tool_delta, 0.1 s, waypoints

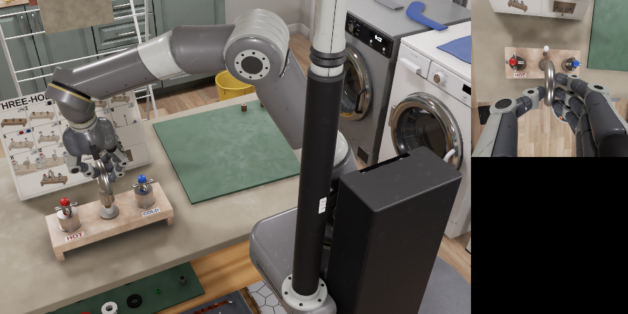R -339 782 975, -1 96 29, 91 -11 39, 15, tips 0 -19 174, 30 17 177, 0 19 178, -30 17 177. Base. Camera 1054, -1 61 79, 100 2 0

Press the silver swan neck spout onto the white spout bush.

R488499513501504500486t500522491i500487495m500482492r500487495 B500500500
